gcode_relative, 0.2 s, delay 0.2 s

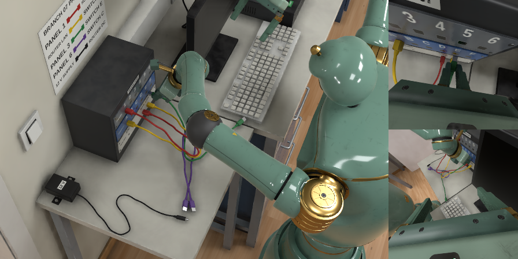R 419 -276 307, 30 67 -67, 91 -41 0, 110. L 623 -67 127, 56 1 -83, 1 -100 0, 13. Base. Camera 72 947 1526, 23 -54 -81, -92 -40 1

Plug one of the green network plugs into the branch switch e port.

T2 G91 G1 X7.5 Y-0.3 Z0.1 A0.0 B0.0 C0.0 S0.0
